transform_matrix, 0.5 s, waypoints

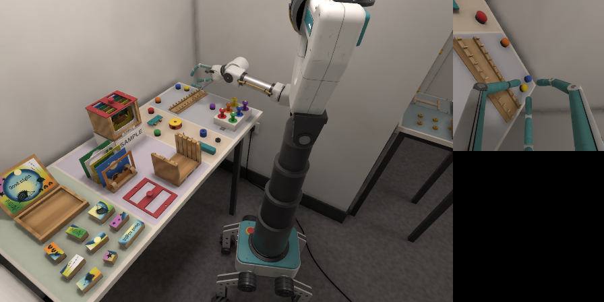R 461 -593 905, 79 -37 -48, -15 -89 43, 42, tips 0 -27 200, 23 14 199, -24 14 199. Base. Camera 180 680 1595, 5 -74 -68, -99 -11 4
matrix: 0.589 -0.146 0.795 0.461 0.274 -0.889 -0.366 -0.593 0.760 0.434 -0.484 0.905; gripper: 0.042; thumb: 0.000 -0.027 0.200; index: 0.023 0.014 0.199; middle: -0.024 0.014 0.199
base: 0.000 0.000 0.000

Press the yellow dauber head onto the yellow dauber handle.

matrix: 0.740 -0.192 0.644 0.514 0.121 -0.904 -0.409 -0.651 0.661 0.381 -0.646 0.850; gripper: 0.041
